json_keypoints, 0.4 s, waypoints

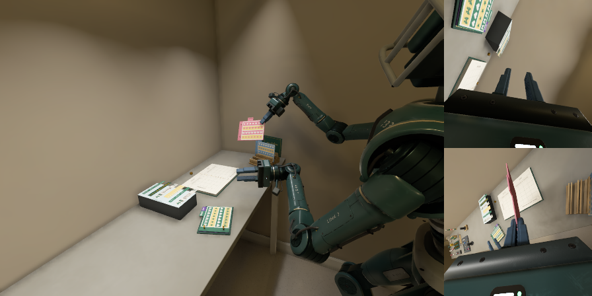R 646 -174 298, 48 48 -73, 11 -86 -49, 2. L 546 143 146, 75 66 -3, -16 22 96, 30. Base. Camera 67 713 510, 67 -67 -31, -72 -70 -5
{"right": {"points": [588.1, -231.5, 386.2, 644.8, -164.5, 303.7, 647.3, -183.2, 293.0]}, "left": {"points": [456.3, 63.6, 149.4, 542.2, 148.6, 169.7, 550.2, 137.4, 121.6]}, "base": [0.0, 0.0, 0.000]}

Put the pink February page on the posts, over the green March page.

{"right": {"points": [596.5, -188.1, 362.1, 623.2, -83.7, 308.3, 627.0, -94.9, 292.2]}, "left": {"points": [399.7, 76.3, 201.2, 513.4, 107.1, 235.3, 519.2, 99.3, 186.3]}, "base": [0.1, 0.0, 0.000]}
